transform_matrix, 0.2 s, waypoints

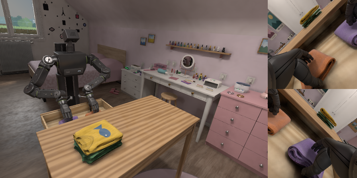R 606 -231 735, 15 0 -99, 99 1 15, 62, tips 13 2 105, 18 77 105, 3 77 105, -11 77 102, -23 78 91. L 606 -39 734, 15 0 -99, -99 -1 -15, 62, tips 12 -2 105, 18 -77 105, 3 -77 106, -11 -77 102, -23 -75 91. Base. Camera 1575 -502 1387, -67 64 -37, 66 75 8
right matrix: -0.009 0.989 0.149 0.606 1.000 0.009 0.003 -0.231 0.001 0.149 -0.989 0.735; gripper: 0.062; thumb: 0.013 0.002 0.105; index: 0.018 0.077 0.105; middle: 0.003 0.077 0.105; ring: -0.011 0.077 0.102; little: -0.023 0.078 0.091
left matrix: 0.007 -0.989 0.149 0.606 -1.000 -0.006 0.003 -0.039 -0.002 -0.149 -0.989 0.734; gripper: 0.062; thumb: 0.012 -0.002 0.105; index: 0.018 -0.077 0.105; middle: 0.003 -0.077 0.106; ring: -0.011 -0.077 0.102; little: -0.023 -0.075 0.091
base: 0.000 0.000 0.000

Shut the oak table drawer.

right matrix: -0.009 0.994 0.113 0.604 1.000 0.009 0.001 -0.231 0.000 0.113 -0.994 0.737; gripper: 0.063; thumb: 0.013 0.001 0.105; middle: 0.004 0.076 0.106
left matrix: 0.006 -0.993 0.114 0.603 -1.000 -0.006 0.002 -0.039 -0.001 -0.114 -0.994 0.737; thumb: 0.012 -0.001 0.105; index: 0.018 -0.077 0.106; ring: -0.010 -0.077 0.102; little: -0.023 -0.079 0.090
